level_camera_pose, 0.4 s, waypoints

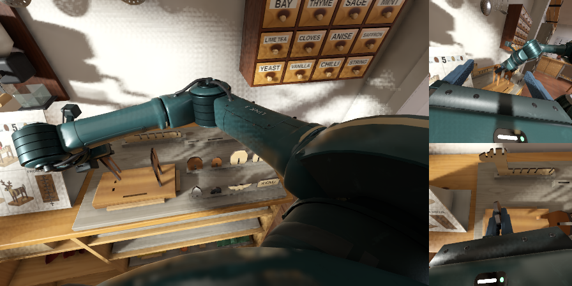R -309 370 343, -13 77 62, 93 -12 34, 5. L -489 260 173, 69 -10 72, 72 -1 -69, 110. Base. Head -40 44. Camera 539, 0 69 72, 100 0 0
R423593336487577562593488534005 L378565293569490572572499431110 B500500500 E500500

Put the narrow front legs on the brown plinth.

R418596331499576565598487517000
